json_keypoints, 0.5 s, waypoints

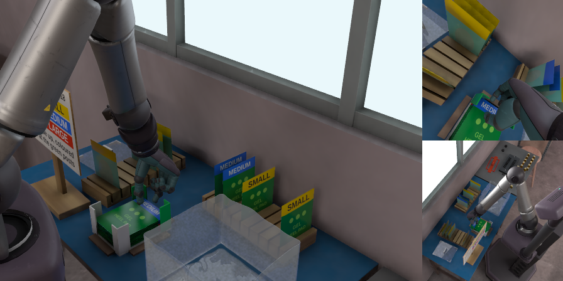R 387 172 54, -32 -8 -94, 92 22 -33, 14, tips 15 26 124, 15 68 126, 7 43 73, -10 40 66, -22 39 59. Base. Camera 51 -711 707, 43 77 -48, 87 -49 1
{"arm": {"points": [425.8, 181.5, 166.9, 371.4, 168.3, 59.4, 402.9, 175.9, 48.0], "thumb": [15.0, 26.0, 124.0], "index": [15.2, 68.0, 125.6], "middle": [6.7, 42.8, 73.4], "ring": [-10.1, 40.2, 66.1], "little": [-21.7, 39.1, 59.1]}, "base": [0.0, 0.0, 0.000]}

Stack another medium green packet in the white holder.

{"arm": {"points": [448.6, 172.6, 211.5, 402.1, 151.4, 101.6, 430.9, 167.1, 91.7], "thumb": [15.1, 25.9, 124.0], "index": [15.4, 68.0, 125.3], "middle": [5.7, 43.5, 74.1], "ring": [-10.1, 40.0, 65.4], "little": [-21.5, 39.0, 59.1]}}
